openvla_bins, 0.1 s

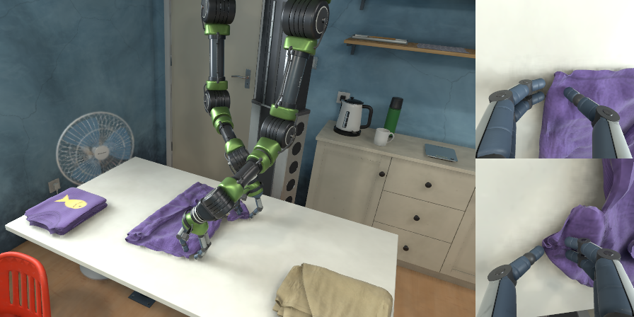R 33 217 1379, -18 87 45, -93 -31 22, 32, tips 0 -25 146, 12 23 146, -12 24 146. L -153 310 1154, -14 89 44, -91 -29 29, 29, tips 0 23 145, 12 -23 146, -12 -23 146. Base. Camera 798, 7 -90 -42

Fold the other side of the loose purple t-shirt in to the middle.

128 128 128 128 128 129 46 128 129 128 128 127 128 128 127 128 128 128 128 129 128 129 42 128 127 128 128 128 128 128 129 128 128 128 128
